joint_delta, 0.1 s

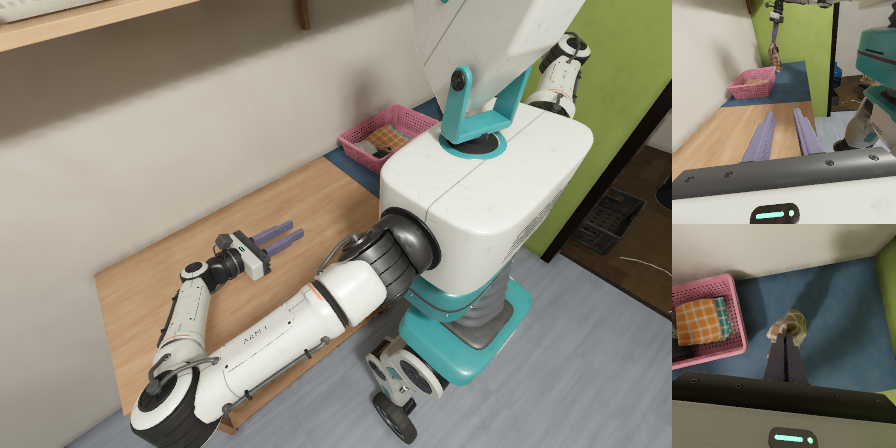R joints 106 77 -89 51 -92 83 -4, 480 -709 251, 36 -8 -93, -38 -92 -7, 3. L joints 39 82 -63 104 163 -60 -107, 377 208 178, 7 -97 -24, -100 -7 0, 33. Torso joints 370. Base. Camera -118 419 773, 54 -38 -75, -66 -75 -9

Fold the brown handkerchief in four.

R538514517507483559501503 B500500500
